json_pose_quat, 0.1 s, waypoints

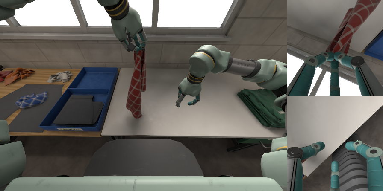R 416 -203 1061, 0 0 -100, -98 -19 0, 52, tips 0 -34 147, 30 17 146, -29 17 147. L 515 29 1299, 49 -29 -82, -50 68 -54, 1, tips 0 5 147, 5 -6 146, -10 -7 148. Base. Head 0 49. Camera 105 8 1466, 66 0 -75, 0 -100 1
{"right": {"position": [0.416, -0.203, 1.061], "rotation": [0.000, -0.770, 0.637, -0.002], "gripper": 0.052, "thumb": [0.000, -0.034, 0.147], "index": [0.030, 0.017, 0.146], "middle": [-0.029, 0.017, 0.147]}, "left": {"position": [0.515, 0.029, 1.299], "rotation": [0.191, -0.329, 0.896, -0.230], "gripper": 0.001, "thumb": [0.000, 0.005, 0.147], "index": [0.005, -0.006, 0.146], "middle": [-0.010, -0.007, 0.148]}, "base": [0.000, 0.000, 0.000], "head": [0.001, 0.850]}

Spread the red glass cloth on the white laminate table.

{"right": {"position": [0.416, -0.207, 1.060], "rotation": [0.002, -0.770, 0.638, 0.000], "middle": [-0.030, 0.017, 0.147]}, "left": {"position": [0.515, 0.024, 1.299], "rotation": [0.191, -0.331, 0.896, -0.226], "gripper": 0.050, "thumb": [0.000, -0.028, 0.120], "index": [-0.030, 0.017, 0.107], "middle": [0.031, 0.018, 0.106]}, "base": [0.000, -0.063, 0.002], "head": [0.008, 0.848]}
